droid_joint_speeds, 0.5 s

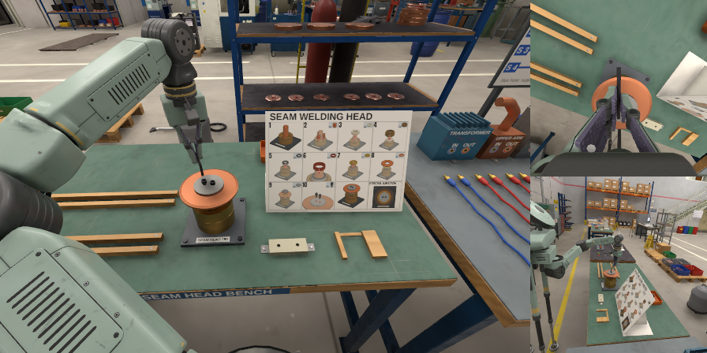R joints -62 109 73 86 71 107 126, 726 141 215, 0 0 -100, 41 -91 0, 5. Torso joints 618. Base. Head -4 40. Camera 241 -6 537, 76 -5 -64, -6 -100 0

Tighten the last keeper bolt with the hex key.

[0.01, -0.01, 0.00, -0.01, 0.00, 0.00, 0.05, 1.00, 0.000, 0.000, 0.000, 0.000, 0.00, 0.00]
